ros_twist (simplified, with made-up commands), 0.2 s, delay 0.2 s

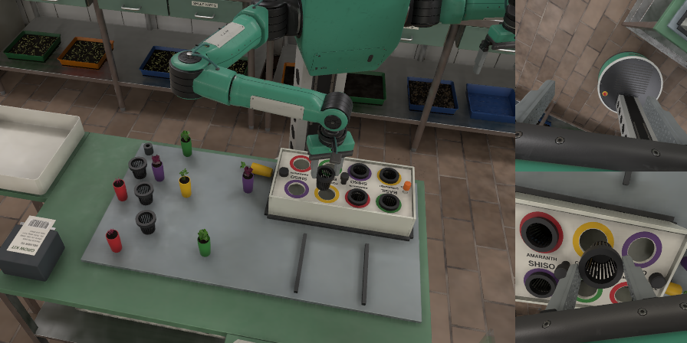R 558 -180 171, -1 -1 -100, 0 -100 1, 52. L 398 332 338, 0 0 -100, 0 -100 0, 110. Base. Camera 1403 -511 1110, -68 12 -73, 17 99 1

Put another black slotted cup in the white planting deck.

right_twist: {linear: {x: 0.002, y: 0.004, z: -0.013}, angular: {x: 0.00, y: 0.00, z: 0.00}}
right_gripper: {position: 0.048}
left_twist: {linear: {x: -0.002, y: -0.002, z: 0.001}, angular: {x: 0.00, y: 0.00, z: 0.00}}
left_gripper: {position: 0.110}
cmd_vel: {linear: {x: 0.000, y: 0.000}, angular: {z: 0.00}}
